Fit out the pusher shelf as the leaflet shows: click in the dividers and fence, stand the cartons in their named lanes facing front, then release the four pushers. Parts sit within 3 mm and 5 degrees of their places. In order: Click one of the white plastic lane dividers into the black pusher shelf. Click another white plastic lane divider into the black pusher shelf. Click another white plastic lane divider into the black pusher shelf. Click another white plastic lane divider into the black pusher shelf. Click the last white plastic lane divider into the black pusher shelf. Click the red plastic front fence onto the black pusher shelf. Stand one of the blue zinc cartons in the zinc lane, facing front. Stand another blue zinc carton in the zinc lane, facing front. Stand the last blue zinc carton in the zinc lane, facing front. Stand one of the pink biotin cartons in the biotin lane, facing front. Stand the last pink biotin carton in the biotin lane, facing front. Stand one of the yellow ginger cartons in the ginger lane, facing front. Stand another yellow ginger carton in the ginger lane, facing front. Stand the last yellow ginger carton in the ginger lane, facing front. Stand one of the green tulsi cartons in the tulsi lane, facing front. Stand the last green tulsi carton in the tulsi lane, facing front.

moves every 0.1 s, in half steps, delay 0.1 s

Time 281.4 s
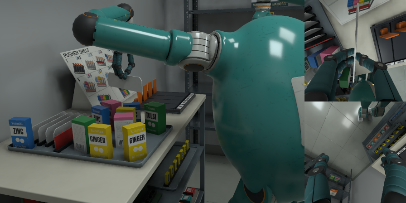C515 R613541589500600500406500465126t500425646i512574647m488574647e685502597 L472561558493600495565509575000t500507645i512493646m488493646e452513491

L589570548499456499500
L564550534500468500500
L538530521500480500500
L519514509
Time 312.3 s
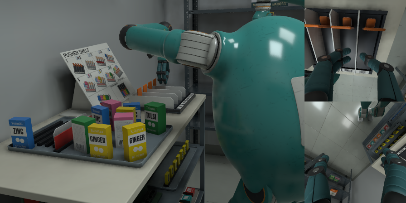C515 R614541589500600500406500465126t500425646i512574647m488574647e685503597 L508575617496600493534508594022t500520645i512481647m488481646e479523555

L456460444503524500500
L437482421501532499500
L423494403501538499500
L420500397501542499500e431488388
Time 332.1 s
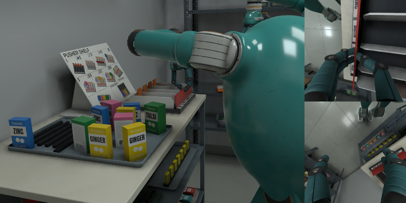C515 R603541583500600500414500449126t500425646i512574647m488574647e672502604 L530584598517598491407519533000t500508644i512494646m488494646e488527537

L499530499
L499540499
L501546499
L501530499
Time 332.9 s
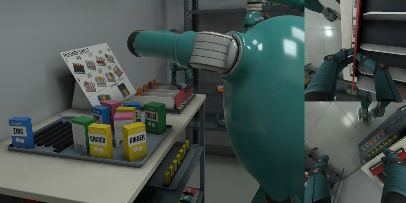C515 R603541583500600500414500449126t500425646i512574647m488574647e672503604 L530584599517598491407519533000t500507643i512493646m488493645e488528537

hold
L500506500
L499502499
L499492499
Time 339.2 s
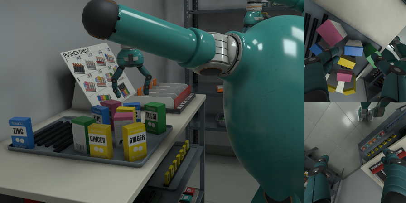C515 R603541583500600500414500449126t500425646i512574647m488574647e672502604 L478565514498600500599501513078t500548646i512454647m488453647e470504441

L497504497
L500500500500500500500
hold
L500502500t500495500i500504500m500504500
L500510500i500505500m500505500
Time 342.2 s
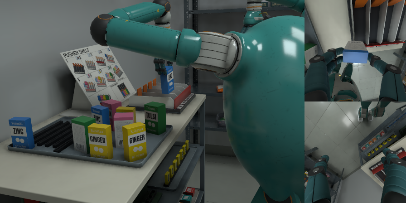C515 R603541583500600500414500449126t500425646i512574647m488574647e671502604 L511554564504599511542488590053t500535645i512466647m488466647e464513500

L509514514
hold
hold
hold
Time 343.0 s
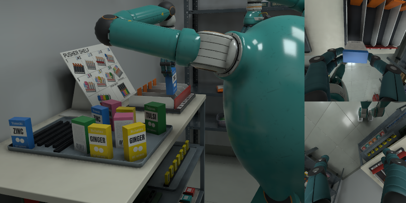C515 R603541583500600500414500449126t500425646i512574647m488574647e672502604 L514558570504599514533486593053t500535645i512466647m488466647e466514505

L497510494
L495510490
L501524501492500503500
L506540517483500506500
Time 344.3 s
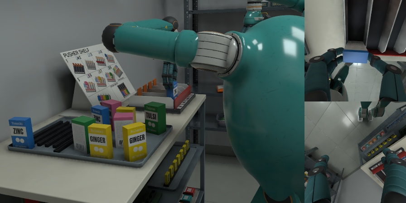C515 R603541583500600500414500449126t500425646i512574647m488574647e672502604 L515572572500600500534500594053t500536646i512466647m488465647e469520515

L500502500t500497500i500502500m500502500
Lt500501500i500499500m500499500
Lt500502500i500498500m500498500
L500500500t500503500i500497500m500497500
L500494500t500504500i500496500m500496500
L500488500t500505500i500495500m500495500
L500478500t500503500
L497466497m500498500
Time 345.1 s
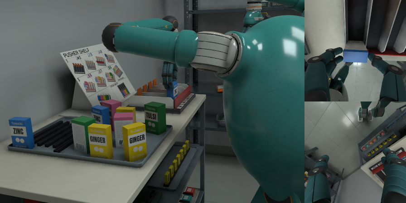C515 R602541583500600500414500449126t500425646i512574647m488574647e672502604 L515571572500600500534500594062t500541646i512461647m488461647e469520515

L485440487500502500500
L469418469500504500500
L448414447500508500500
L427428425500514500500
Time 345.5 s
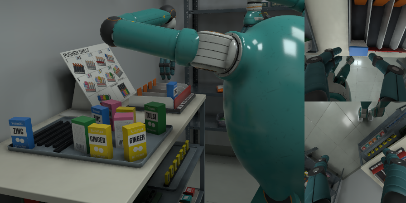C515 R603541583500600500414500449126t500425646i512574647m488574647e672502604 L512558569500600500535500594066t500542646i512459647m488459647e468514511

L412456412500516500500e469476388
L405480405500516500500
L406494404499516501500
L405498402499516501500
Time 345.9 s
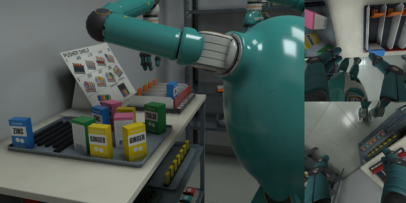C515 R602541583500600500414500449126t500425646i512574647m488574647e672503604 L494548551500600501545499589066t500542646i512459647m488459647e462509487

L405502402499516501500
L405508402499516501500
L405524402500518500500
L408538405500518500500
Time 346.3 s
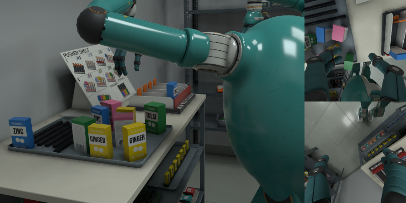C515 R602541583500600500414500449126t500425646i512574647m488574647e672503604 L474548529499600500556500583066t500542646i512459647m488459647e463508458

L417552413499514501500
L429556427499512501500
L449546449499510501500
L470530467e512500478
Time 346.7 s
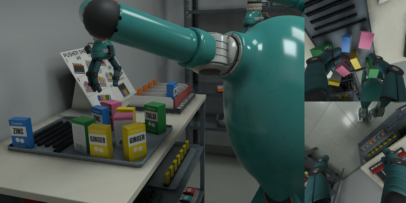C515 R603541583500600500414500449126t500425646i512574647m488574647e672503604 L456559510500600500565500576066t500542646i512459647m488459647e472503438

L487514485500502500500e505504488
hold
hold
L500498500
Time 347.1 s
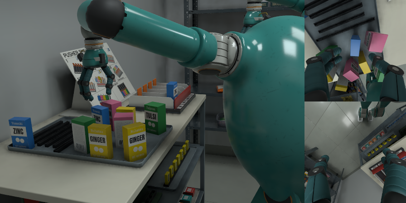C515 R603541583500600500414500449126t500425646i512574647m488574647e672503604 L451563505500600500567500574066t500542646i512459647m488459647e474503435

Lt500496500i500504500m500504500
L500504500t500495500i500505500m500505500
L500508500t500495500m500505500
L499512501t500495500i500505500m500505500
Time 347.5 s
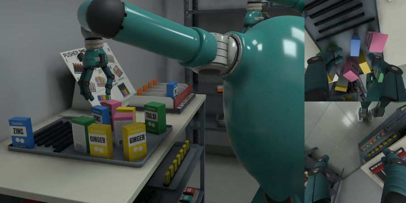C515 R603541583500600500414500449126t500425646i512574647m488574647e672503604 L451563505500600500567501574059t500539646i512462647m488462647e474503435

L499514501499502501500t500495500i500505500m500505500
L500518500t500495500i500505500m500505500
L500520500t500495500i500505500m500505500
L500520500t500495500i500505500m500505500
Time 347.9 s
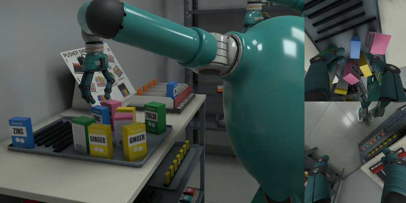C515 R602541583500600500414500449126t500425646i512574647m488574647e671503604 L451566505499600499567502574050t500534646i512467647m488467647e473503435

L500524500t500495500i500506500m500505500
L500530500501500501500t500495500i500506500m500505500
L500532500t500495500i500506500m500505500
L500526500t500495500i500506500m500505500
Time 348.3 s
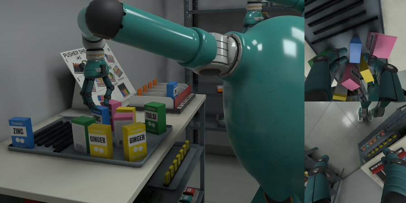C515 R602541583500600500414500449126t500425646i512574647m488574647e671503604 L451572505498600499567502574037t500527646i512474647m488473647e473504436

L500518500t500495500i500506500m500505500
L500510500t500495500i500506500m500505500
Lt500495500i500506500m500505500
Lt500499500i500502500m500501500
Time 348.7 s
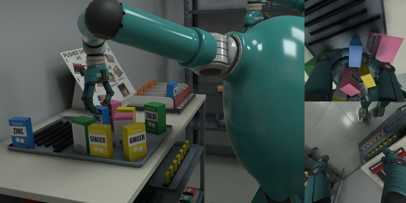C515 R602541583500600500414500449126t500425646i512574647m488574647e671503604 L451576505498600499567502574028t500523646i512478647m488478647e473504436

L500498500t500495498i500505498m500503499
L500486500t500491497i500508497m500506498
L500470500t500488495i500509496m500509497
L500442500i500509497
L500416503500498500500t500488496i500509497
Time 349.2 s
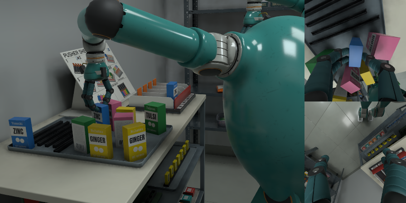C515 R602541583500600500414500449126t500425646i512574647m488574647e671503604 L451574505498600499567502574026t500522646i512480647m488479647e473504436

L505394510499492499500
L515390522499482499500
L530406544499464499500
L544432565497448497500
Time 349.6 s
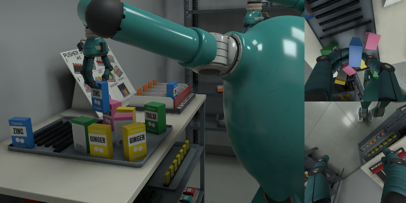C515 R603541583500600500414500449126t500425646i512574647m488574647e672503604 L453551507499600500562501578025t500521645i512480647m488479647e473503437

L559460586497430494500
L568484597498420493500e462516598
L574498603498414493500
L576500604500412494500
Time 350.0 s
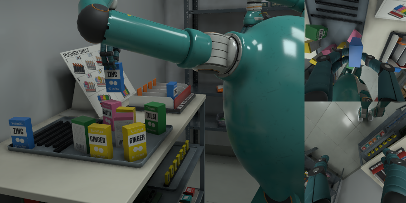C515 R602541583500600500414500449126t500425646i512574647m488574647e671503604 L465541525503600499518501598025t500521645i512480647m488479647e464507456

L579506607501410493500
L577508605503408494500
L577522605504408496500
L578540604505410494500e510506590
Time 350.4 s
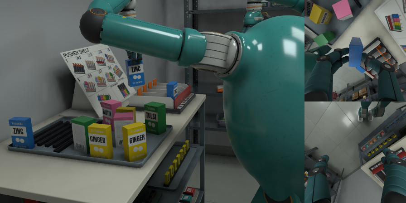C515 R602541583500600500414500449126t500425646i512574647m488574647e671502604 L481542548506600503454500589025t500521645i512480647m488479647e461509479

L571552594505418494500e512510579
L559556581506430497500e513514569
L541548556504450498500e511514550
L524528533504470498500
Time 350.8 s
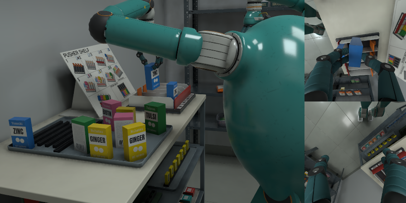C515 R603541583500600500414500449126t500425646i512574647m488574647e672502604 L496552569505599511412499547025t500521645i512480647m488479647e464511497

L511512515503486500500
hold
hold
L500500500501500499500
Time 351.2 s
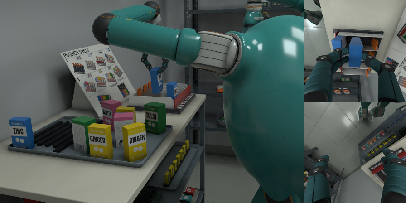C515 R602541583500600500414500449126t500425646i512574647m488574647e672502604 L499556574503599513406499534025t500521645i512480647m488479647e465513502

hold
hold
L501504501499498499500
L503510506500498497500
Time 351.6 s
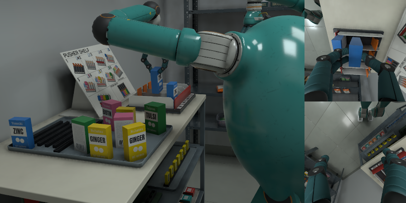C515 R602541583500600500414500449126t500425646i512574647m488574647e672502604 L499556574504599513406499534025t500521645i512480647m488479647e465513501

L505516507500498497500
L502516504
L498512496
L497510489
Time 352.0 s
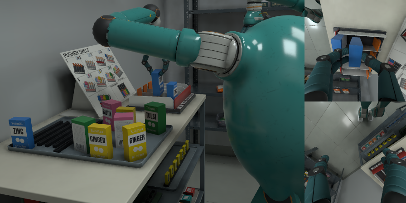C515 R602541583500600500414500449126t500425646i512574647m488574647e672502604 L500559575505599513405501533025t500521645i512480647m488479647e465514502

L500522500494500503500
L506538517486500506500
L508548521482500505500
L506546517485500505500
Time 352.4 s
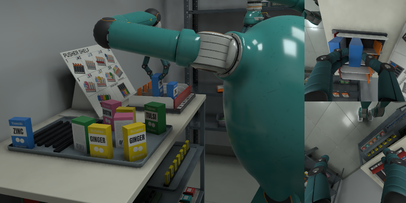C515 R602541583500600500414500449126t500425646i512574647m488574647e672502604 L500564575503600508405500532025t500521645i512480647m488479647e465516505

L502534507490500505500
L500518500
hold
hold
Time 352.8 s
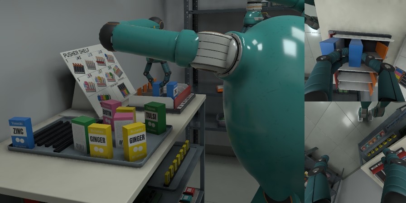C515 R602541583500600500414500449126t500425646i512574647m488574647e672502604 L501572578501600500405501532025t500521645i512480647m488479647e468519511

hold
L500504500t500494499i500505499m500505499
Lt500499500i500501500m500501500
Lt500501500i500499500m500499500
L500502500t500502500i500497500m500497500
L500498500t500504500i500496500m500496500
L500490500t500507500i500492500m500493500
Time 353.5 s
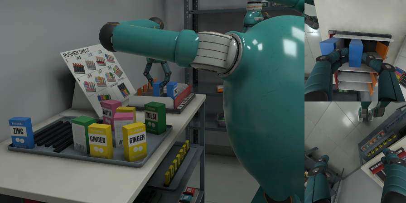C515 R603541583500600500414500449126t500425646i512574647m488574647e672503604 L501572578500600500405500532028t500523646i512478647m488478647e468519511

L500478500t500511500i500490500m500490500
L499468499t500508500m500492500
L494458495500502500500
L484452488500506500500
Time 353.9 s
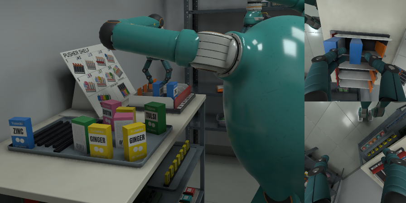C515 R603541583500600500414500449126t500425646i512574647m488574647e672502604 L501568577501600500405500532047t500533646i512469647m488469647e468517511

L465464470500514500500
L442486450500522500500
L420498430500530500500
L406500419499536501500
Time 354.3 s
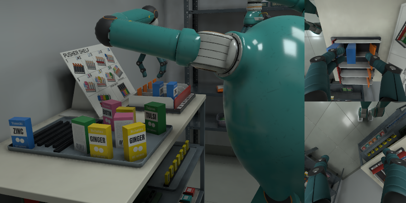C515 R603541583500600500414500449126t500425646i512574647m488574647e672502604 L493561571501600500409500542050t500534646i512467647m488467647e465514503

L400500414499540501500e480490395
L397500411500542500500
L398500413500540500500
L398500413499540501500
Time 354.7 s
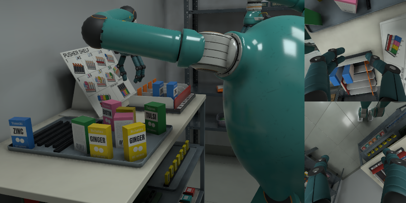C515 R603541583500600500414500449126t500425646i512574647m488574647e672502604 L472560552500600500425500566050t500534646i512467647m488467647e460513480

L397500411499540501500
L398500413500540500500
L398500413500542500500
L398500413499542501500
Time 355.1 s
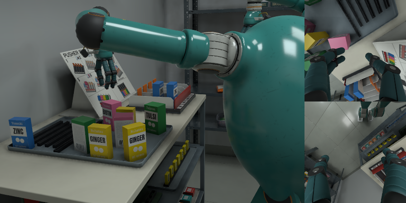C515 R603541583500600500414500449126t500425646i512574647m488574647e672502604 L450560532500600499447501585050t500534646i512467647m488467647e462511460

L398500413499540501500
L398500413500540503500
L398500413501542501500
L398500410500542500500
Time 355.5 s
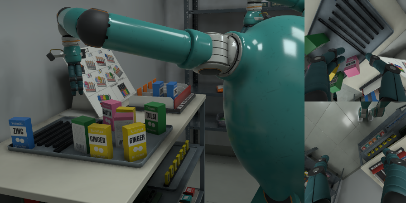C515 R603541583500600500414500449126t500425646i512574647m488574647e672502604 L428560513500600499475501597050t500534646i512467647m488467647e465509450

L398502413499542501500
L400504414499540501500
L409516422499536501500
L423526436499532501500
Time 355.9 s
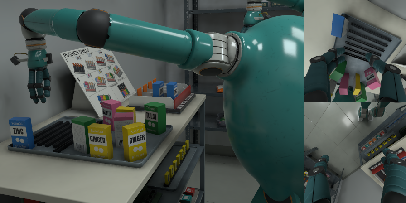C515 R603541583500600500414500449126t500425646i512574647m488574647e672502604 L406560493500600499506501600050t500534646i512467647m488467647e465510449

L447528454500524503500e488512522
L468524473500514503500e491506516
L485512489
hold
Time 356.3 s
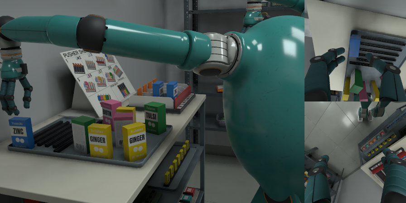C515 R602541583500600500414500449126t500425646i512574647m488574647e672503604 L394566482500600499523501597050t500534646i512467647m488467647e463514454

L500502500500500500500
hold
hold
hold
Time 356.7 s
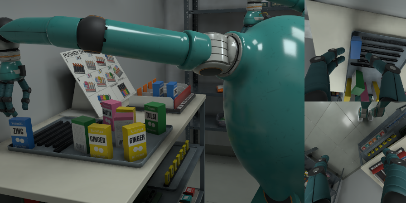C515 R602541583500600500414500449126t500425646i512574647m488574647e672502604 L394566482500600499524501597050t500534646i512467647m488467647e462514454

hold
L500510500t500495500i500505500m500505500
L499520501499502499500
L499532501t500495500i500506500m500505500
L500538503t500495500i500506500m500505500
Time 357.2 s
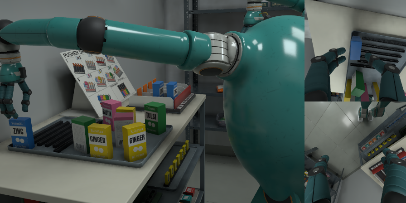C515 R603541583500600500414500449126t500425646i512574647m488574647e672502604 L394568482500600499524501597046t500532646i512469647m488469647e462514454

L501532501t500495500i500506500m500505500
L500520500t500495500i500506500m500505500
L500510500t500495500i500506500m500505500
L500504500t500495500i500506500m500505500
